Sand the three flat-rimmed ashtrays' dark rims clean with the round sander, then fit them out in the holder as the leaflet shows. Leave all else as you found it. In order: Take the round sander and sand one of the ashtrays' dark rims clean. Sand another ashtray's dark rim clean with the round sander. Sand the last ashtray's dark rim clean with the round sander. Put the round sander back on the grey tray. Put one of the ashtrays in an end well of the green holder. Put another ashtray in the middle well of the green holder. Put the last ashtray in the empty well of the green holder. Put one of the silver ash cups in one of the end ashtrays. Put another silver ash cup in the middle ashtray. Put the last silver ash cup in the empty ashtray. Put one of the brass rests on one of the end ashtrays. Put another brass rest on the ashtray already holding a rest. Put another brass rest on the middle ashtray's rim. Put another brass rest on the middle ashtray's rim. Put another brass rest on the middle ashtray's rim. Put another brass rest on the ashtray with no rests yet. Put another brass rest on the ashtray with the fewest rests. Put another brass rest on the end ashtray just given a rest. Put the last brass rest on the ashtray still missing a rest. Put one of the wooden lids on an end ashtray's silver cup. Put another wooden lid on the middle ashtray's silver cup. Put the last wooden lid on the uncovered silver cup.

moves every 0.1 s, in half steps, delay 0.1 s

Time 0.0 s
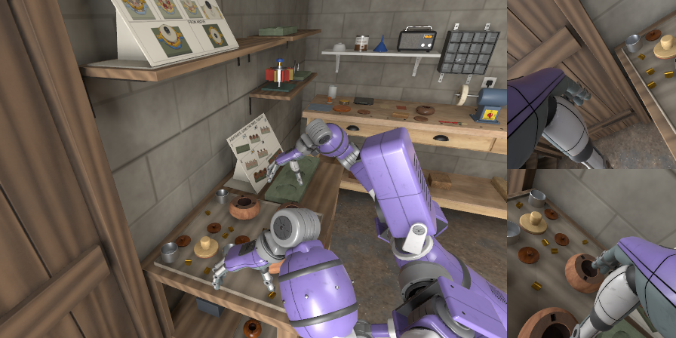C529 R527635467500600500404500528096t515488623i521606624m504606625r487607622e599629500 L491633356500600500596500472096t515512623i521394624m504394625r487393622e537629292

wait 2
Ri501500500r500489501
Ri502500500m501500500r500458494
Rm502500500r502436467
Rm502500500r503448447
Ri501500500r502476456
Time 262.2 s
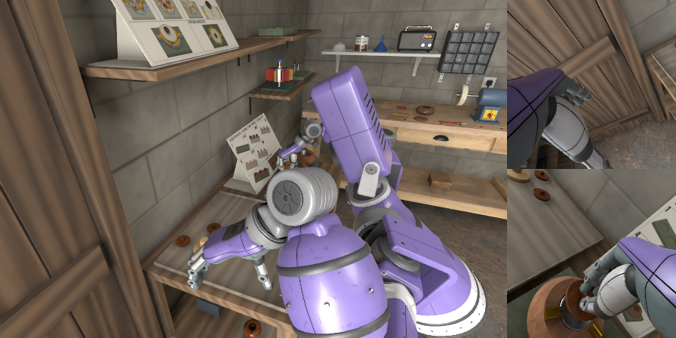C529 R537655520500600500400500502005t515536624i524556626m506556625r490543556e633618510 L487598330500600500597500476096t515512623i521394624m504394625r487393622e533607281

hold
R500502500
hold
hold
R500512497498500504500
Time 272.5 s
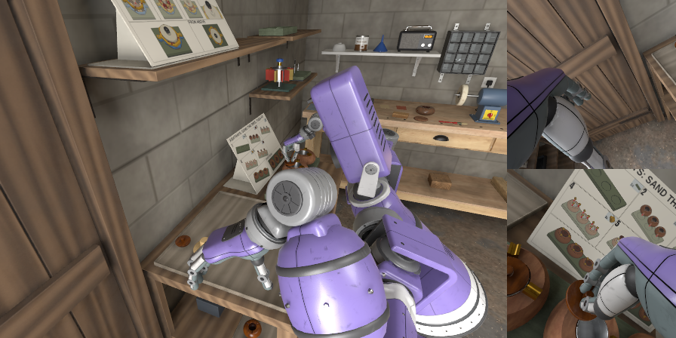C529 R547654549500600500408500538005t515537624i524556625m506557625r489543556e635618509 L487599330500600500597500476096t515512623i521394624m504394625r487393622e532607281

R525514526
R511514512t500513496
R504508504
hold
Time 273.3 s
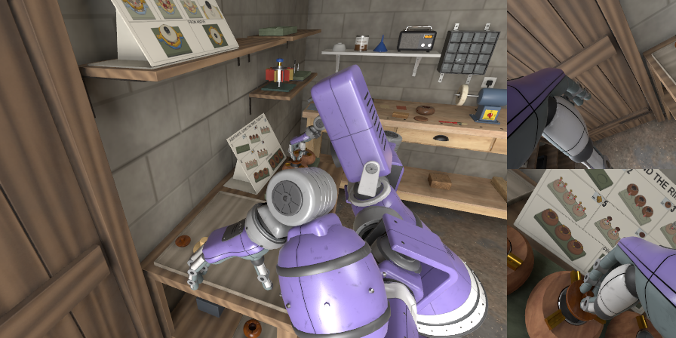C529 R553657556500600500408500540005t515537624i524556625m506557625r489543556e637619507 L487598330500600500597500476096t515512623i521394624m504394625r487393622e533607281

R500524497501500501500
R499518499
R500512500
R500506500t500510496i499495498m500495497
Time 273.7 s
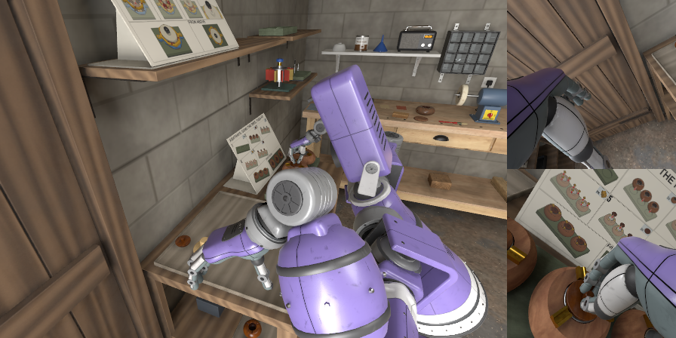C529 R553662556499600501408498540005t515537624i524556625m506557625r489543556e638620506 L487598330500600500597500476096t515512623i521394624m504394625r487393622e533607281

R500504500t500503499i500498499m500498499
Rt500499500i500501500m500501500
Rt500499500i500502500m500501500
Rt500498500i500502500m500502500
Rt500498500i500503500m500502500
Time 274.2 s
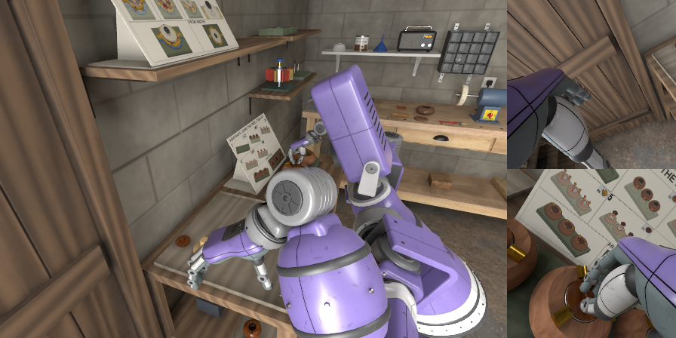C529 R553662556499600501408498540008t514535624i524557625m506559625r489543556e638620506 L487598330500600500597500476096t515512623i521394624m504394625r487393622e533607281

Rt500494500i500506500m500506500r500499502
Ri499506500r500499505
Rr501497506
Rr501498506
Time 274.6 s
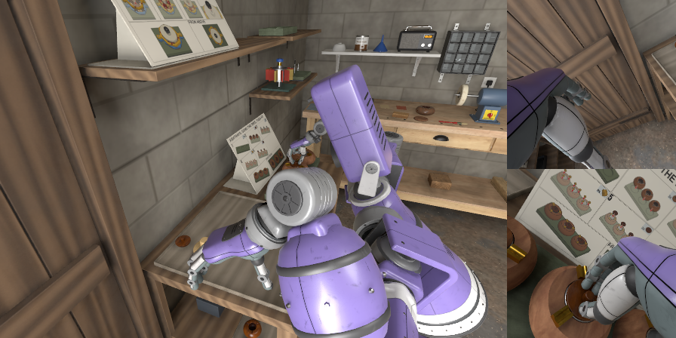C529 R553662556499600501408498540019t514530624i524563625m506564625r489542559e638620506 L487598330500600500597500476096t515512623i521394624m504394625r487393622e533607281

Rt501499500i500501500r501499505
Rr500500504
hold
hold
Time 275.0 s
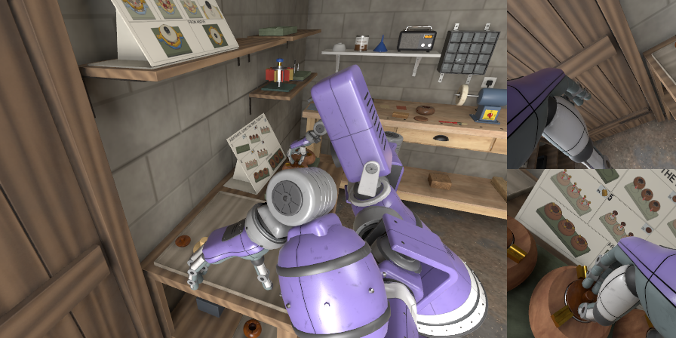C529 R553662556499600501408498540021t515529624i524565625m506565625r490540565e638620506 L487598330500600500597500476096t515512623i521394624m504394625r487393622e533607281

R500482500
R499466499
R496470496
R489480488500498500500t500497500i500503500m500503500
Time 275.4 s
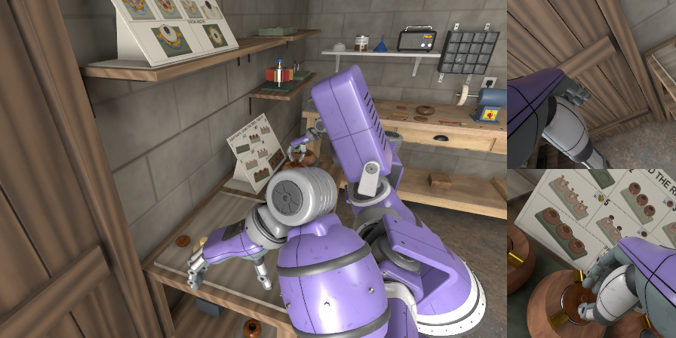C529 R553658555498600501408498540021t515529624i524565625m506565625r490540566e638619506 L487598330500600500597500476096t515512623i521394624m504394625r487393622e533607281

R466490471500492500500
R443494451500488500500e475500517
R427498436500484500500e469502522 Le499502501
R421502429500484500500e459500526
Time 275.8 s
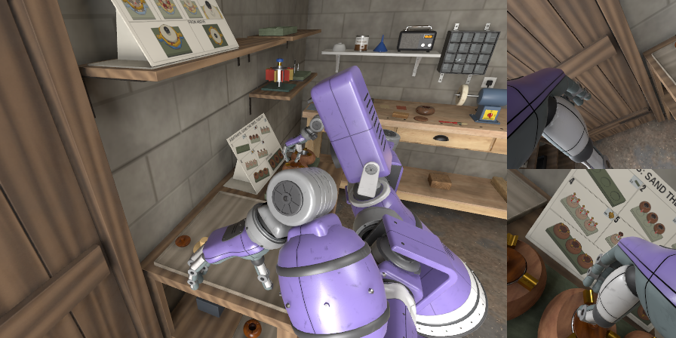C529 R545656548499600501406498534027t515526624i524568625m506568625r490540566e635619508 L487599330500600500597500476096t515512623i521394624m504394625r487393622e533607281

R418502426500482500500
R419504427500482500500
R415502426499482501500
R418504429499482501500
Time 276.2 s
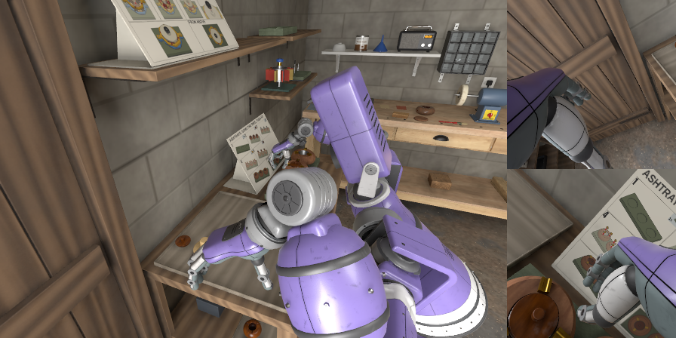C529 R527657533499600501402499522027t515526624i524568625m506568625r490540566e626618514 L487598330500600500597500476096t515512623i521394624m504394625r487393622e532607282

R418504426500482500500
R419504427500482500500
R417506424500482500500
R418508426500484500500
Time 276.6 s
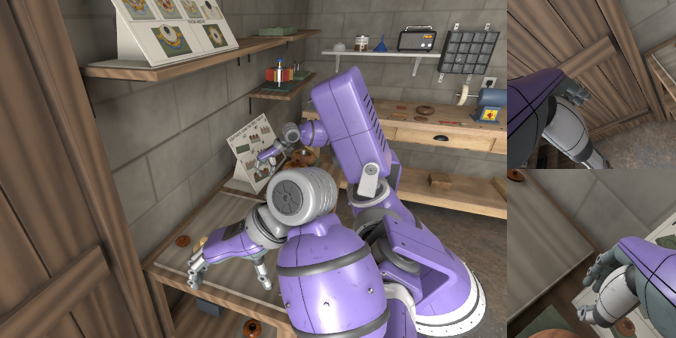C529 R510657517499600501400499508027t515526624i524568625m506568625r490540566e611618520 L487598330500600500597500476096t515512623i521394624m504394625r487393622e532607282

R419508427500484500500
R419506430499482501500e409498509
R419508427499482501500
R418508426500482500500
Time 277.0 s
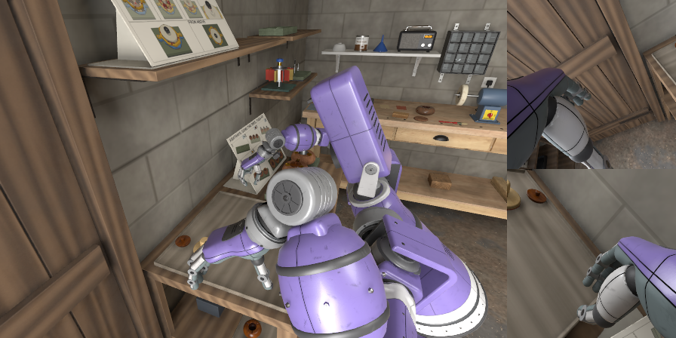C529 R493659502499600500400499496027t515526624i524568625m506568625r490540566e592618523 L487598330500600500597500476096t515512623i521394624m504394625r487393622e533607281

R419512427500482500500
R418512429501482501500
R421512429501484501500
R419512427500484500500e408500469
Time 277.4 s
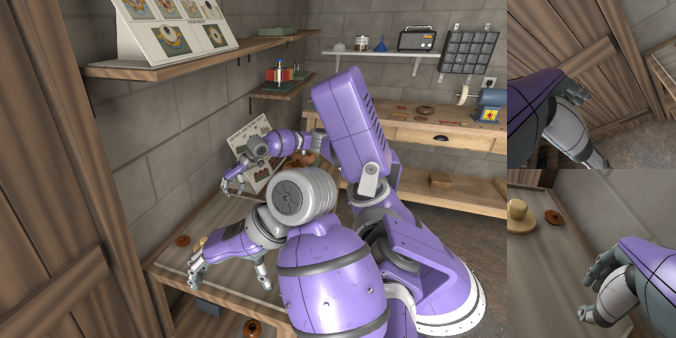C529 R475661486500600500401500483027t515526624i524568625m506568625r490540566e571619520 L487598330500600500597500476096t515512623i521394624m504394625r487393622e533607281

R418514426499482501500
R418514429499482501500
R419516427500484500500
R419516427501484501500
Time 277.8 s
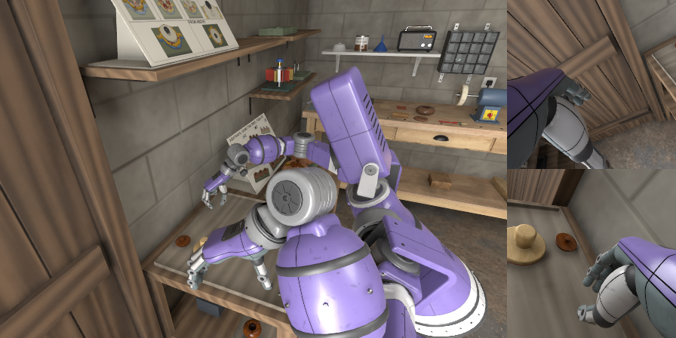C529 R460664473500600499404500472027t515526624i524568625m506568625r490540566e551620512 L487598330500600500597500476096t515512623i521394624m504394625r487393622e532607282

R419516427501482501500
R418518429501482501500e421506423
R422518430500484500500e425506416
R427516436500486503500e437510417
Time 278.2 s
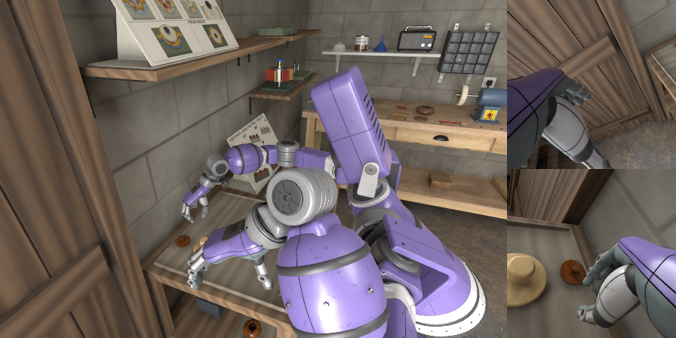C529 R441668456501600500409501459027t515526624i524568625m506568625r490540566e533622498 L487598330500600500597500476096t515512623i521394624m504394625r487393622e532607282

R441516448500488503500e449510425
R457510464500492503500
R478506482501496501500
hold
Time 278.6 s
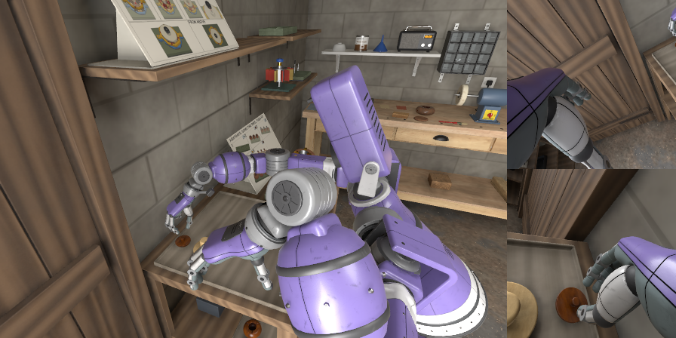C529 R431670446500600500412500452027t515526624i524568625m506568625r490540566e522623482 L487598330500600500597500476096t515512623i521394624m504394625r487393622e533607281

hold
hold
R499500501
hold
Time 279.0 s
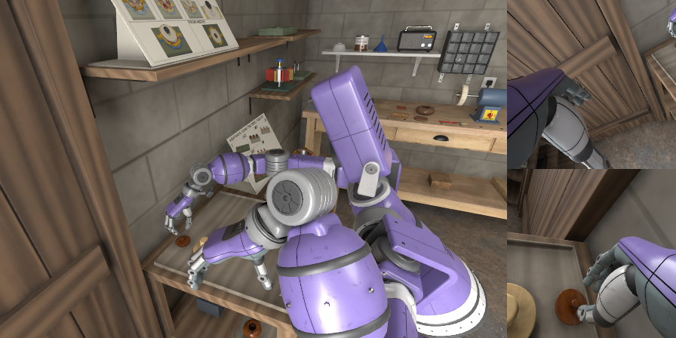C529 R430671446500600500412500452027t515526624i524568625m506568625r490540566e521624480 L487598330500600500597500476096t515512623i521394624m504394625r487393622e533607281

R500512500
R500534500
R500546500
R500540500
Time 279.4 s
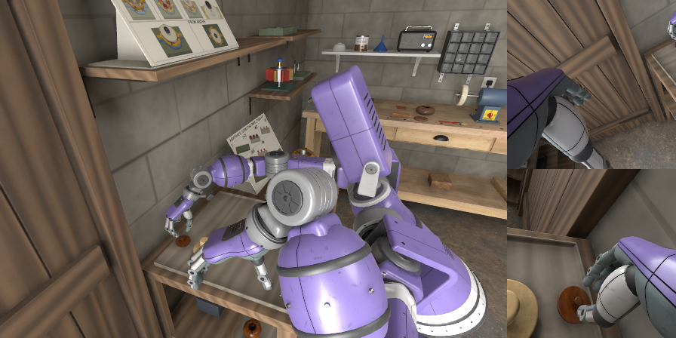C529 R430675446500600500412500452027t515526624i524568625m506568625r490540566e521625480 L487598330500600500597500476096t515512623i521394624m504394625r487393622e533607281

R500528500t500501500m500499500
R500520500t500506499i500498500m500497499r500500499
R500512500t500502500m500498500r500500501
R500506500t500503500i500499500m500498500r500501500
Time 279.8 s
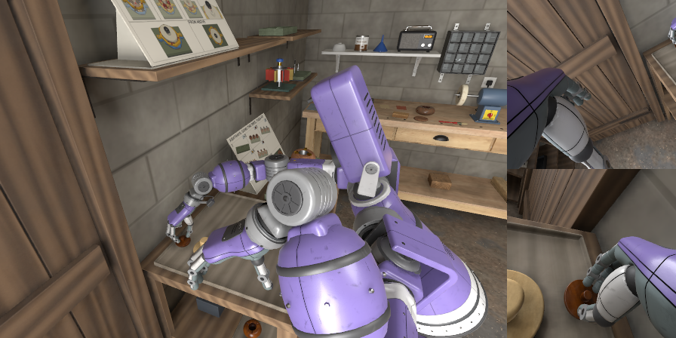C529 R430681446500600500412500452023t515529624i524567625m506566625r490540566e521629479 L487598330500600500597500476096t515512623i521394624m504394625r487393622e533607281

Rt501507499i499497499m500496499r500500498
Rt500501500i500499500m500499500r500500499
Rt500504499i500497500m500498499r500500499
Rt499500501i501497501m501497501r500500502
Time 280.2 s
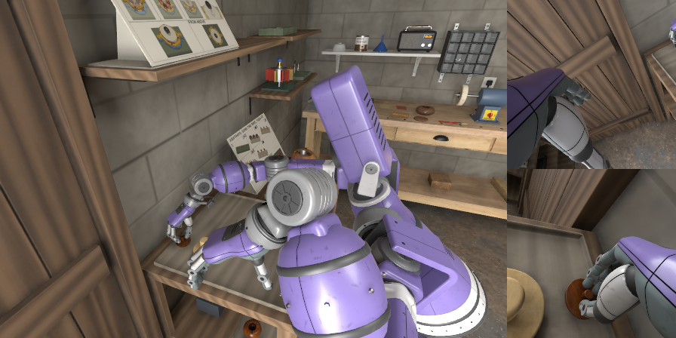C529 R430681446500600500412500452016t516533623i523565625m506563625r490540565e521629479 L487598330500600500597500476096t515512623i521394624m504394625r487393622e533607281

Rt499502501i500496501
Rt500501501i500495500m500496501r500500501
Rt500504500i500494500m500495500
Rt500505500i500493500m500494500
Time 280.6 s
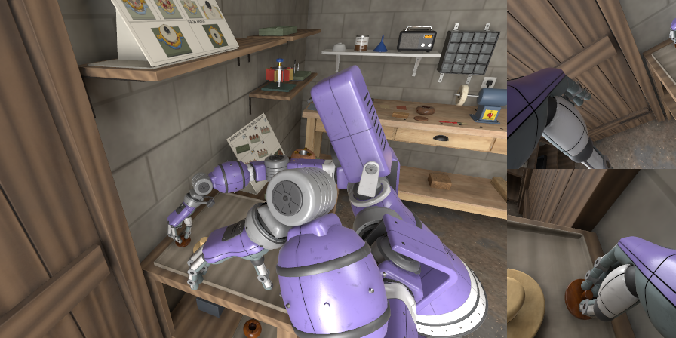C529 R430681446500600500412500452011t515534624i524560626m506560626r490540566e521629479 L487598330500600500597500476096t515512623i521394624m504394625r487393622e533607281

Rt500503500i500496500m500494500
Rt500502499m500499499
Rt501508497i499495498m499497498r500500499
Rt502514495i498493497m499496497r500500497
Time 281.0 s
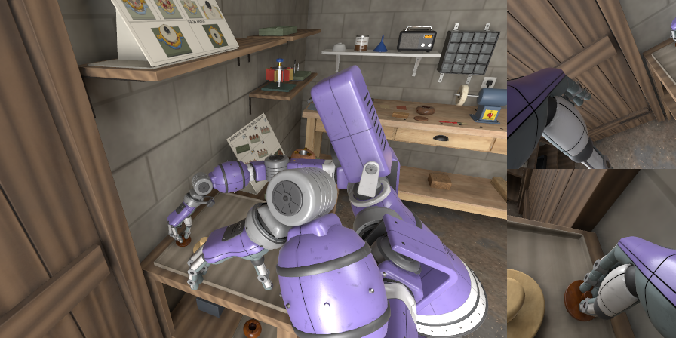C529 R430681446500600500412500452008t515534625i524557626m507556626r490540566e521629479 L487598330500600500597500476096t515512623i521394624m504394625r487393622e533607281

R500500500t502516495i498492497m499494497
Rr500500497
Ri498491497m500495498r500500497
hold
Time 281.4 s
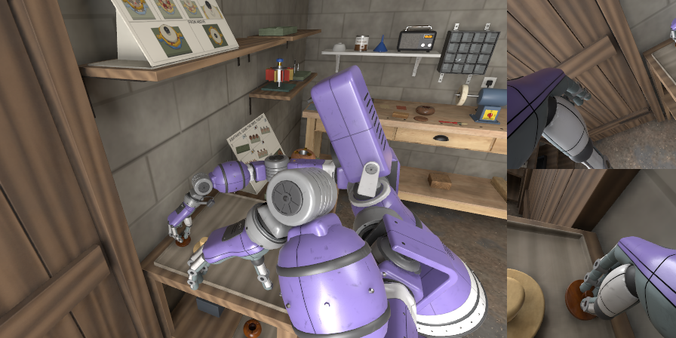C529 R430681446500600500412500452005t514537624i524557626m505555625r490541563e521629479 L487598330500600500597500476096t515512623i521394624m504394625r487393622e533607281

Rr500500497
hold
Rr500501497
R500492500
R500474500
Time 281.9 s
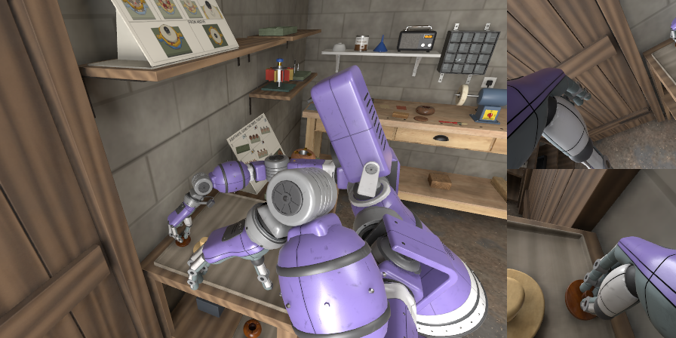C529 R430681446500600500412500452004t514537624i524557626m506555625r490541558e521629479 L487598330500600500597500476096t515512623i521394624m504394625r487393622e533607281

R503466503i498490496r500501498
R507474505499502499500
R524482518499508499500
R553482536500518500500e547480576
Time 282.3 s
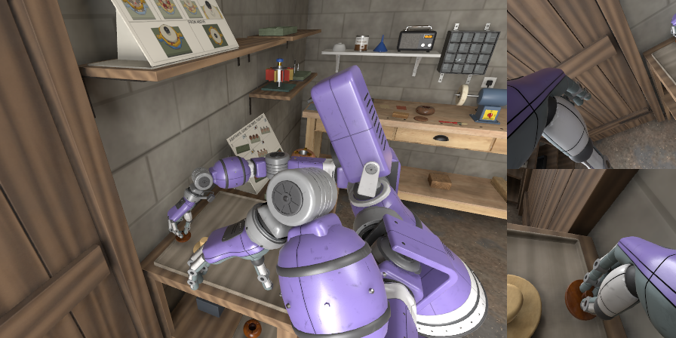C529 R431676446500600500412500453004t514537624i525557626m506555625r490542556e521627481 L487598330500600500597500476096t515512623i521394624m504394625r487393622e533607281

R578480554500526500500
R589482560499528499500
R588480563499530499500
R588482566499530499500
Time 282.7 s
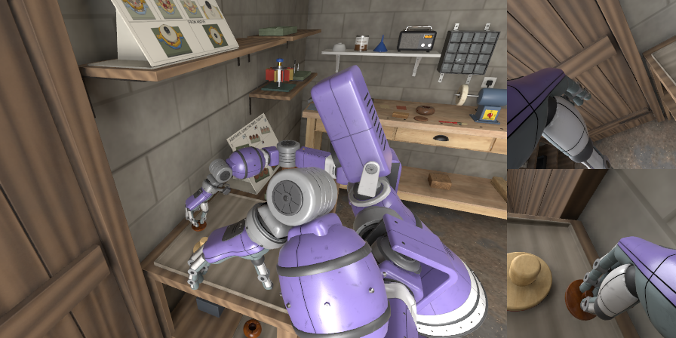C529 R447672458500600500405500470004t514537624i525557626m506555625r490542556e534623498 L487598330500600500597500476096t515512623i521394624m504394625r487393622e533607281

R588480566499530499500
R587480567500530497500e585482556
R587480570500532497500e585482547
R584480570500530497500e588488542
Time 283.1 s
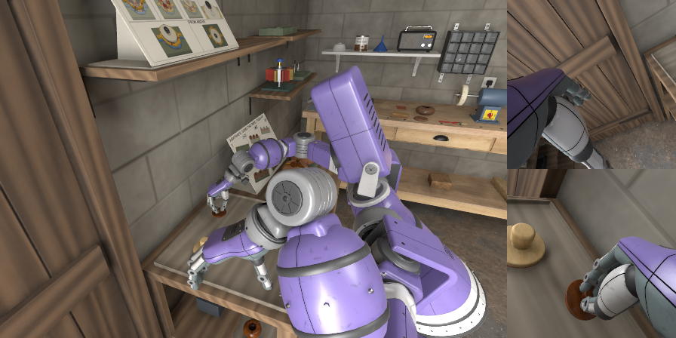C529 R463668470499600500401499489004t514537624i525557626m506555625r490542556e552620512 L487599330500600500597500476096t515512623i521394624m504394625r487393622e533607281

R585478571500530500500e594490537
R584480573501530499500
R582478574500532497500
R581480575500532497500
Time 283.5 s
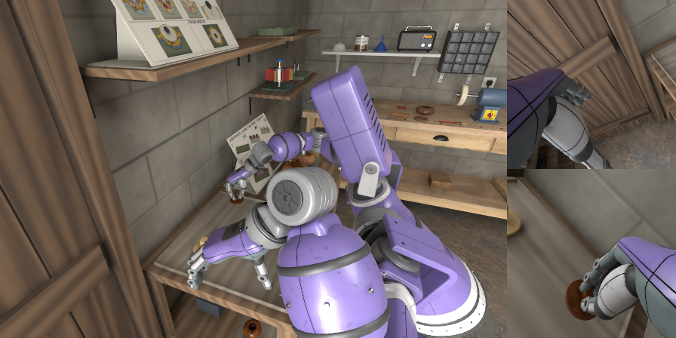C529 R483663487499600500401499514004t514537624i525557626m506555625r490542556e571618520 L487598330500600500597500476096t515512623i521394624m504394625r487393622e533607281

R579480574499530499500
R578480575499530499500
R579480580500532497500
R578480578501530499500
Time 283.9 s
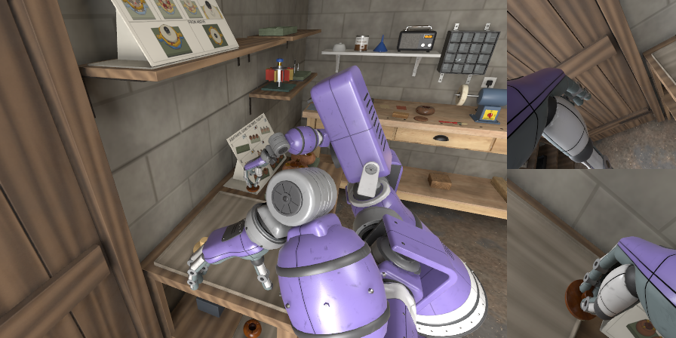C529 R500659502500600499407500536004t514537624i525557626m506555625r490542556e591618523 L487598330500600500597500476096t515512623i521394624m504394625r487393622e533607281

R576480579501530499500
R575482581500532500500
R573486579499532499500e570504486
R572490581500530497500e563510484
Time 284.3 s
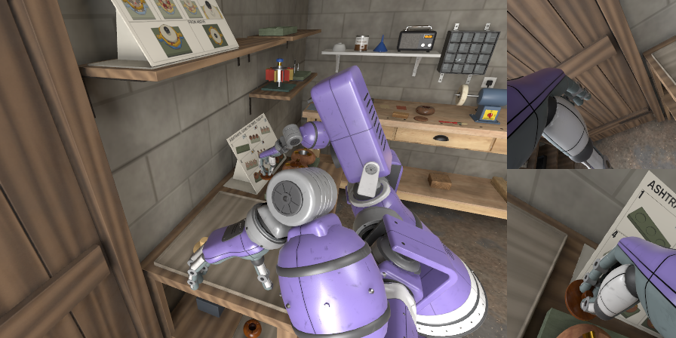C529 R516655519499600500417500556004t514537624i525557626m506555625r490542556e608617520 L487598330500600500597500476096t515512623i521394624m504394625r487393622e533607281

R572494583501530499500t504514495i497490496m500496498r500501500
R572496583501530499500
R572496586500532500500
R567496585500532500500
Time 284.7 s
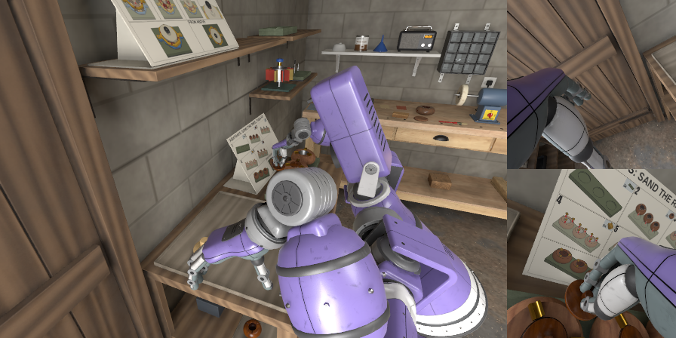C529 R530653535500600500430500571004t515537624i524557626m506555625r490543556e622619516 L487598330500600500597500476096t515512623i521394624m504394625r487393622e533607281

R569496589501532499500e532508485
R569496589501530499500
R567498590500532500500
R566500592500532500500
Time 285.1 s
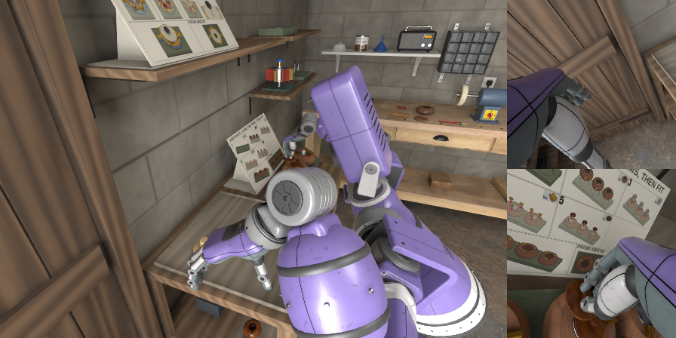C529 R544653553500600500447500585004t515537624i524557626m506555625r490543556e628620513 L487598330500600500597500476096t515512623i521394624m504394625r487393622e533607281

R563502589501530499500e501500499
R561506590501530499500e499504501
R559508590501530499500e491502505
R560508594501532499500e485498508
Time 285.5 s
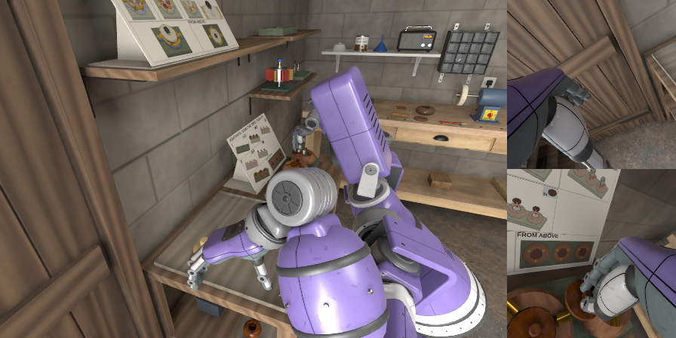C529 R559653574500600499471501596004t515537624i524557626m506555625r490543556e630620512 L487598330500600500597500476096t515512623i521394624m504394625r487393622e532607282

R551512581501526499500
R532512554503518500500
R518512529503510500500
R508512515
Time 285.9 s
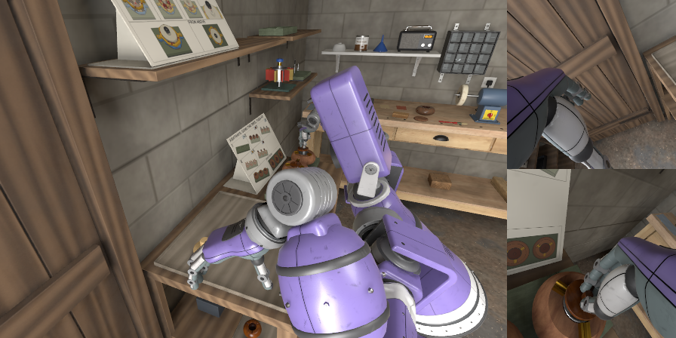C529 R568655588500600499486501599004t515537624i524557626m506555625r490543556e626619514 L487598330500600500597500476096t515512623i521394624m504394625r487393622e533607281

R503510506500502500500
hold
Rt502514496i497488496m500497499
hold
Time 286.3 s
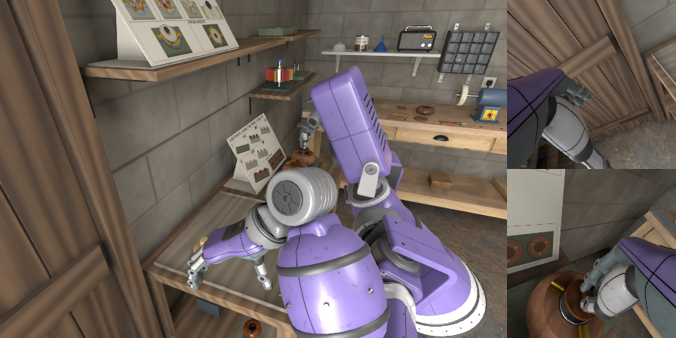C529 R569657590500600499489501599004t515537624i524557626m506555625r490543556e626619514 L487598330500600500597500476096t515512623i521394624m504394625r487393622e533607281

hold
R503510500506500500500
R504520499508500500500
R503522497
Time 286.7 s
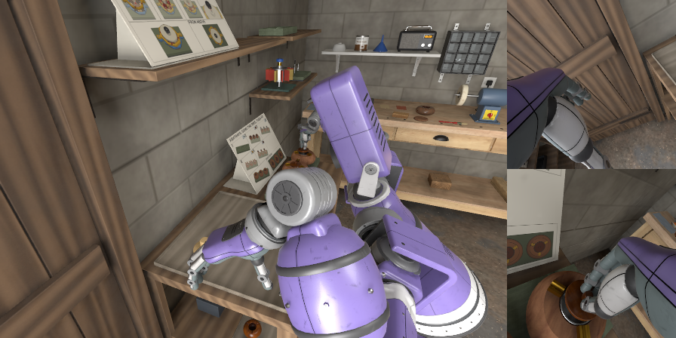C529 R569659590500600502489498599005t514537624i523557626m506555625r490543556e627619514 L487598330500600500597500476096t515512623i521394624m504394625r487393622e533607281

R500516497501500501500
R500512500
R500508500t503510497i499491497m500497499
R500504500t501504499i500497499m500499500
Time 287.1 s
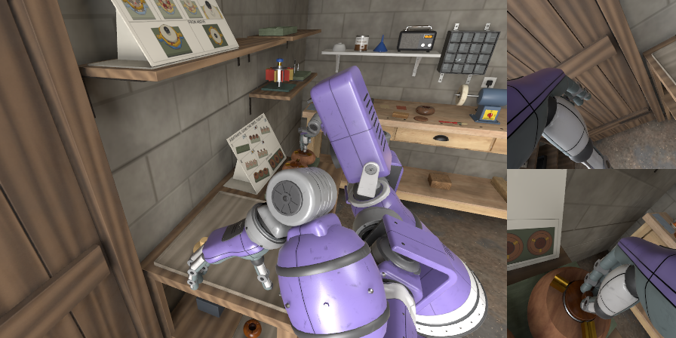C529 R570662590499600503489497599005t514537624i523557626m506555625r490543556e628620513 L487598330500600500597500476096t515512623i521394624m504394625r487393622e533607281

Rt500499500i500501500m500501500
Rt500499500m500501500
Rt500498500i499502500m500502500
Rt500498500i499502500m500503500
Rt500494500i500506500m500506500r500499501
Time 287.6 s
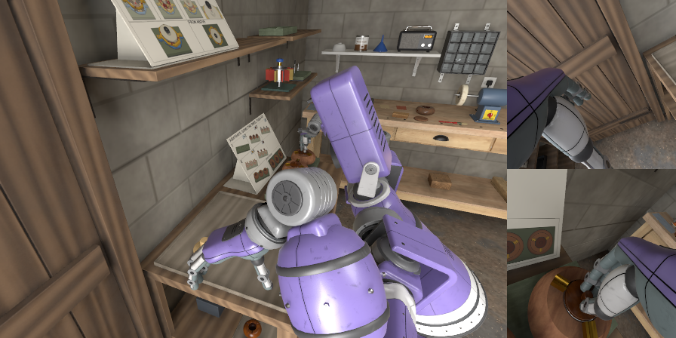C529 R570662590499600503489497599008t514535625i524559627m506557626r490543556e628620513 L487598330500600500597500476096t515512623i521394624m504394625r487393622e533607281

Rt501494500i500507499m500508500r500499505
Ri500504499m500506500r500497507
Rt501498500m500503500r500498507
Rr500499505
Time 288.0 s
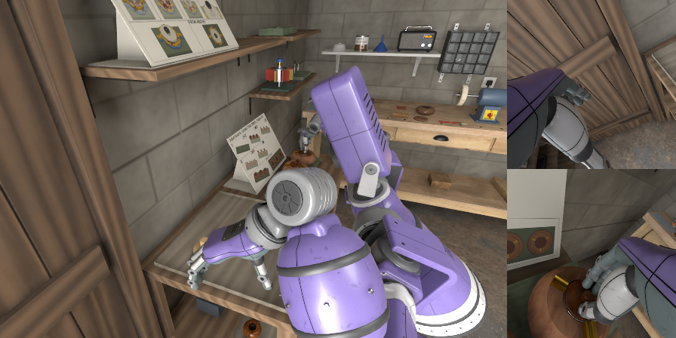C529 R570662590499600503489497599021t515529625i523565626m506564626r490542560e628620513 L487598330500600500597500476096t515512623i521394624m504394625r487393622e533607281

Rr500500503
hold
hold
R500480500
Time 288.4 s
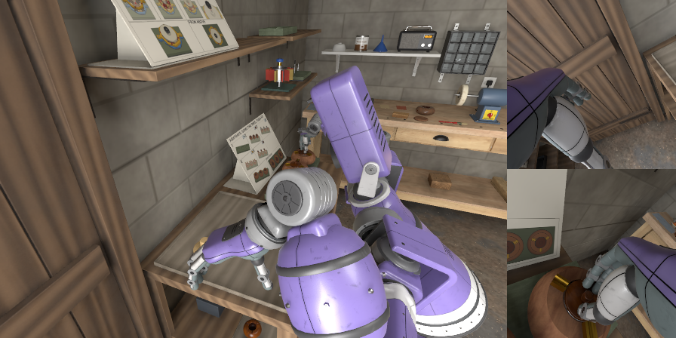C529 R570662590499600503489497599022t515528625i523565626m506565626r490540565e628620513 L487598330500600500597500476096t515512623i521394624m504394625r487393622e533607281

R500456500t500498500i500502500m500502500
R500430500t500492500i500508500m500508500
R500414500497500500500t500487500i500513500m500513500e479500513
R500406500496500498500t500483500i500516500m500517500
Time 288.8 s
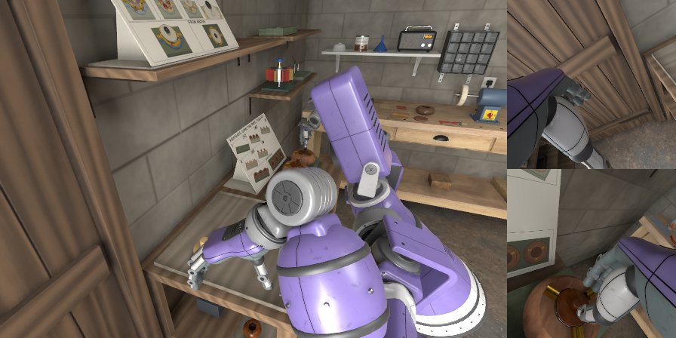C529 R570652590499600503489497599031t515524625i523570626m506570626r490540566e628619513 L487598330500600500597500476096t515512623i521394624m504394625r487393622e533607281

R499410501496500498500t500482500i500517500m500517500
R500432500t500485500i500514500m500514500
R500448500499500499500
R500472500499500499500
